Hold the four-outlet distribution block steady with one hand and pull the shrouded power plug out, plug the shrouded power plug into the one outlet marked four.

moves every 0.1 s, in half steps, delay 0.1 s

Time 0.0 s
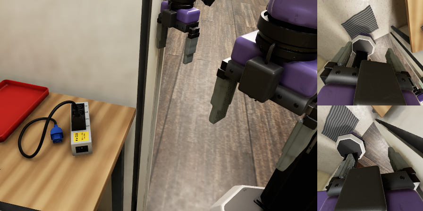C537 R518582414500600500434500575094e586482395 L535560310500600500434500575094e619505315

hold
Le501504489
Le501512473
Le500522460
Le501528455
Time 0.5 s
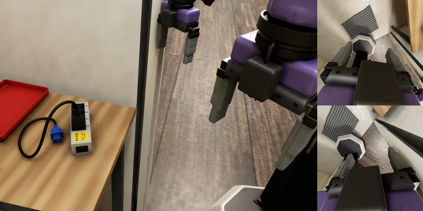C537 R518582414500600500434500575094e586482395 L535560311500600500434500575094e619505313

Le498534454
Le495538457
Le495542460
Le493544464
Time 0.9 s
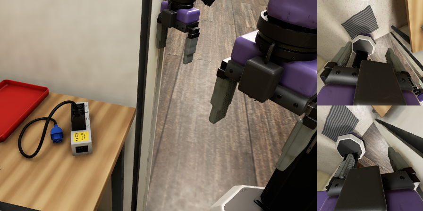C537 R518582414500600500434500575094e586482395 L535560311500600500434500575094e618511306

R500498497500500500462 L498500501500500503474e491544468
R497494479498504504500e511496507 L486504512496506511500e501530473
R490488454495510510500e520492514 L472506526492514525500e509514474
R473474428492516515500e524488525 L452508546487526543500e519502470
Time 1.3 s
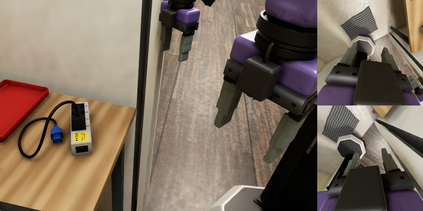C537 R517581411498600499435499576056e587481396 L533560312494600498436498577068e618518299

R455462413488520520500e520494514 L438506560484534558500e522500468
R438452408488522523500e512496511 L428506569482538565500e521506466
R426446410487524524500e501498504 L426504573482540568500e517510470
R417444415487524524500 L426504576482540571500e509518474
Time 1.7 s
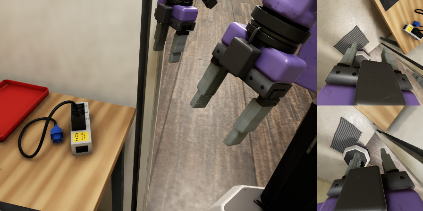C537 R510575398487599495444497583056e590480398 L523561321465593493452488587068e620518296

R411442420487524524500 L426502579482540571500e506520479
R407444427487524524500e476508487 L427502581482542571500e498526486
R402444434487524524500e466506494 L430500581480542569500e491532492
R395448442485524526500e459510492 L431500582480542569500e485542497
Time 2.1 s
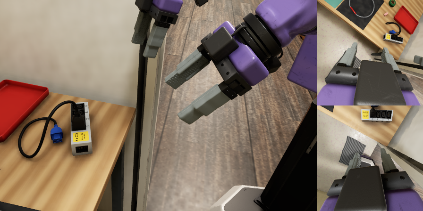C537 R493564383470595490459496591056e586481396 L509562335426567498483485597068e621523292

R392452447487522524500e455516481 L434500583480540569500e477556501
R397460459488520523500e454520476 L443500578483538564500e474566504
R406468467488518520500e455520478 L452500570484534555500e476584502
R423480481490516516500 L464500554488526544500
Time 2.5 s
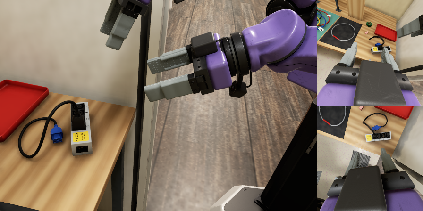C537 R475557376457590488471499596056e579484393 L499561348407536510509494599068e617533293

R441488490493512514500 L474502540492520533500
R465494499 L485502526496512520500
L493502514498506510500
hold
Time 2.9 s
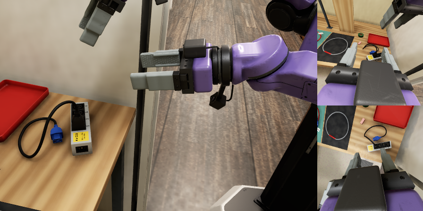C537 R467556374452587488476500597056e574486391 L495561354404523518518500598068e614541294

hold
L502500499
hold
R500502500 L500502500
R500510500e500510500 L500510500e500512500
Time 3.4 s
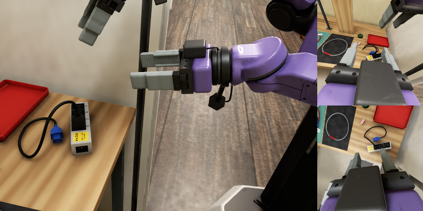C537 R467556374451587488476500597056e575486391 L495561354404523518518500598068e615542294

R500520500e500522500 L500520500e500522500
R500534500e500536500 L500534500e500536500
R500546500e500546500 L500546500e500546500
R500556500e500552500 L500556500e500556500
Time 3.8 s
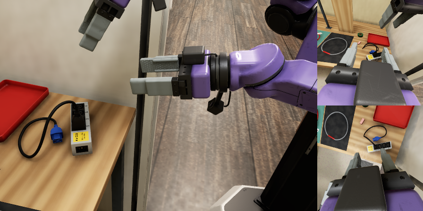C537 R467560374451587488476500597056e574489391 L495565354404523518518500598068e614545294

R502564499e499556498 L500564500e500562500
R500564500e497556500 L500564500e500562500
R500558500e500554500 L500560500e500558500
R500554500e500554500 L500554500e500554500
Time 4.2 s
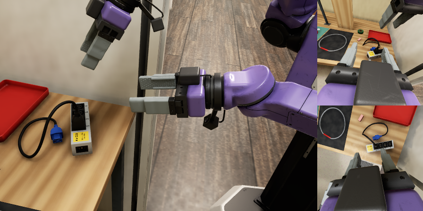C537 R467570374452587488476500597056e574498391 L495576354404523518518500598068e614555294

R502552499e500554500 L500552500e500554500
R502554499e500554500 L502554499e500554500
R500552500e500554500 L502552499e500552500
R500552500e500554500 L500554500e500554500
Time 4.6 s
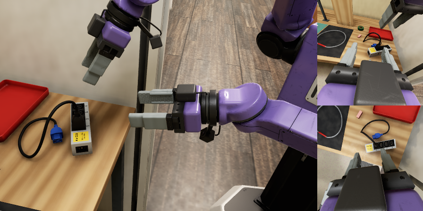C537 R467581374451587488476500597056e574510391 L495586354404523518518500598068e614567294

R500554500e500554500 L500554500e500554500
R500552500e500554500 L500552500e500554500
R500552500e500554500 L500552500e500552500
R500552500e500554500 L500550500e500552500
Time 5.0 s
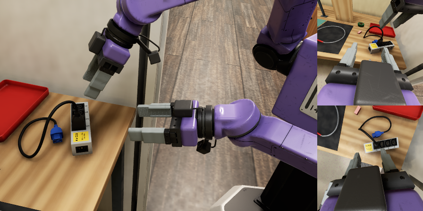C537 R467589374452587488476500597056e574517391 L495594354404523518518500598068e614573294

R500554500e500554500 L500554500e500554500
R500552500e500554500 L501554502e500554500
R500552500e500554500 L501554502e500554500
R500552500e500554500 L500552500e500554500
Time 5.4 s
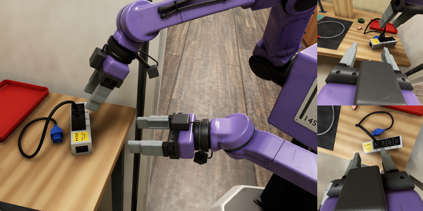C537 R467599374452587488476500597056e574528391 L495605354404523518518500598068e614585294

R501554502e500554500 L500552500e500554500
R501552502e501554502 L500552500e500552500
R502546499e503554500 L500546500e500548500
R502536499e503546500 L500536500e502538499
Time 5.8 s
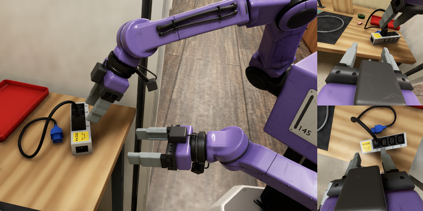C537 R467608374452587488476500597056e574537391 L495613354404523518518500598068e614594294

R500522500e503532500 L502522499
hold
hold
L501502502
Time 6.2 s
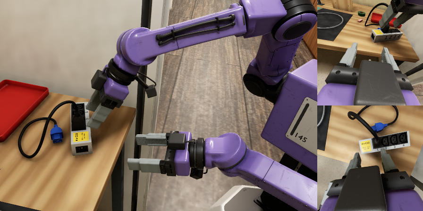C537 R467610374451587488476500597056e575541391 L495616354404523518518500598068e615597294

hold
hold
hold
R492508512500500497494 L500500500
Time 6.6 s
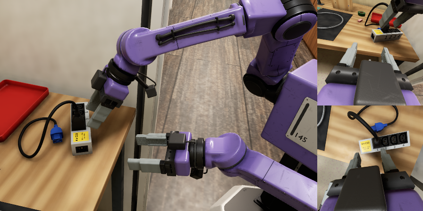C537 R467610374451587488476500597056e575541391 L495616354404523518518500598068e615597294

R481514524501500492484
R468522527502500487500
R461528522502498487497
R458532509504498489500
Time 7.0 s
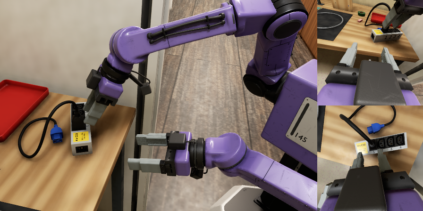C537 R464613378456589489476500597037e570542393 L495616354404523518518500598068e615597294

R460532500502498490500
R466526494
R475520495
R486512496
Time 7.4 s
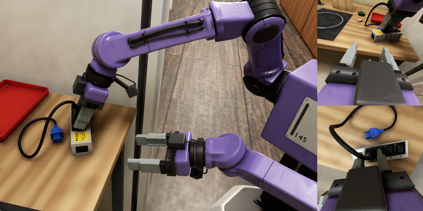C537 R457618378461591489475500597037e560546394 L495616354404523518518500598068e615597294

hold
hold
hold
R500500500500500500463
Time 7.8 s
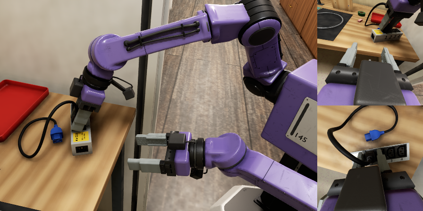C537 R456619378461591489475500597037e558547394 L495616354404523518518500598068e615597294

hold
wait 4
R502498499
R508498491
R516498479500502500500
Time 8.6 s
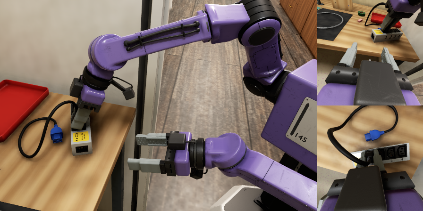C537 R456619378461591489475501597021e558547394 L495616354404523518518500598068e615597294

R527498464500504500500
R535498455500506500500
R538498452500506500500
R538498452500506500500
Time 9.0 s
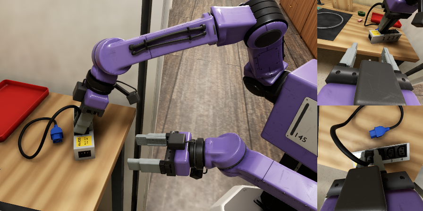C537 R461619372461591490477500597021e563547389 L495616354404523518518500598068e614597294

R538498449500506500500
R540498448500506500500e531498481
R540498448500506500500e528496489
R538498452e523494496
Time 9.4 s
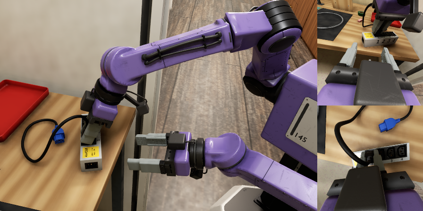C537 R467619363460591492481500598021e568547386 L495616354404523518518500598068e614597294

R533498459500504500500e519494497
R525498468e513496497
R516498479e507496499
Re503498500
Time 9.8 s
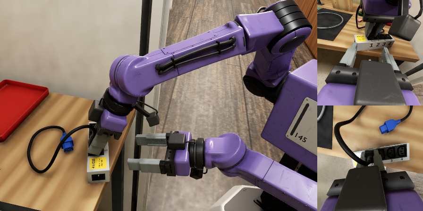C537 R472619356460591493483500599021e571547385 L495616354404523518518500598068e614597294

R502498496500500500500
hold
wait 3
R501498502
R501496502
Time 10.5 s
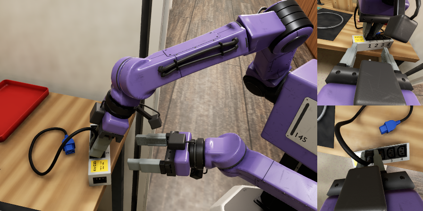C537 R472619356460591493483500599021e571547385 L495616354404523518518500598068e615597294

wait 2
L478502495501506507500
L457504492502512512500
L436508496502512512500
L430506507502510509500
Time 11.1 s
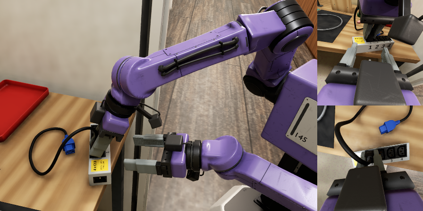C537 R473619356460591493483500599021e571546385 L492617353404520520521500598068e614599295

L426506515501504504500e460524573
L429504518501498502500e459512582
L442504515500494500500
L458502512500492500500
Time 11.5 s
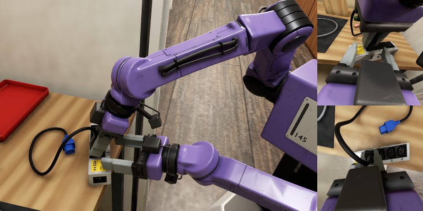C537 R472619356460591493483500599021e571547385 L478618356404517524524500597068e606602309

L475504508
L487506503500494500500
hold
hold
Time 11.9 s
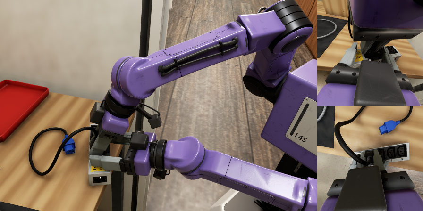C537 R472619356460591493483500599021e571547385 L474618357404517521521500598068e605603314

hold
L501510502499500498500
R499494498e496494508 L501514502
R499490498e496490514 L503518500
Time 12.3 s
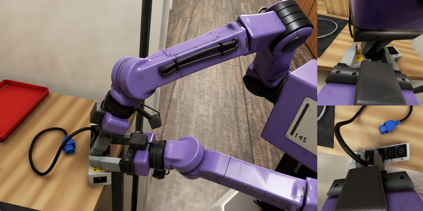C537 R473619356460591493483500599021e571547385 L474619357403516520520499598068e604603315

R499486498498500501500e497488515 L503522500
R499482498e502490514
R499478498 L503524500
R499474498
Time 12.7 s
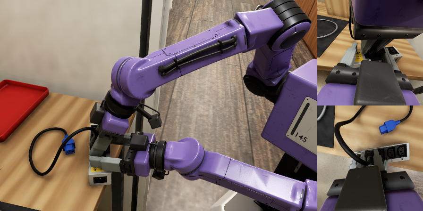C537 R473619356460592493483500599021e570546387 L474619357403515520520499598068e605605314

R499472498 L501524502
R499470498
R497480500
R497492500
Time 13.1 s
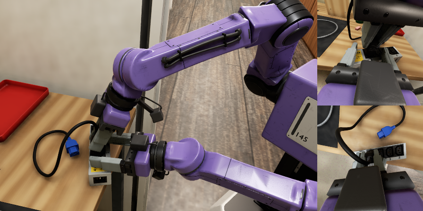C537 R473614355459591492483501599021e571545388 L474619357403514519519499598068e604606315

R496488501502500496500 L498520501
R498472501 L498514501
R498460501 L498508501
R499458498 L501504502
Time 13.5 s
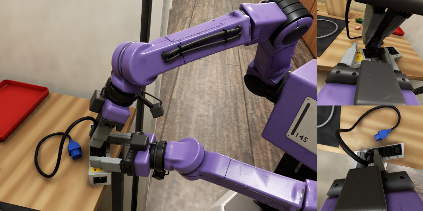C537 R473610356460591493483500599021e571544389 L474619357403515520520499598068e604605315

R500466500
L501504502
R500490500
hold
